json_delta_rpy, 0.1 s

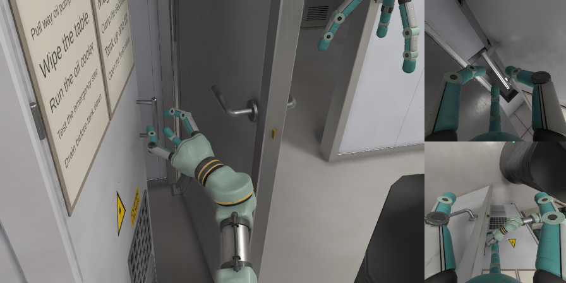R 332 -194 1206, 0 0 -100, 0 100 0, 142, tips 0 -82 147, 71 41 147, -71 41 147. L 693 -56 973, 94 -30 14, 30 95 0, 42, tips 0 29 146, 25 -14 147, -25 -14 146. Camera 225 509 1484, 41 -68 -60, -85 -53 3

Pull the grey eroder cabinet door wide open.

{"left": {"position": {"x": 3.5, "y": -0.9, "z": 0.2}, "grip": 0.30}}
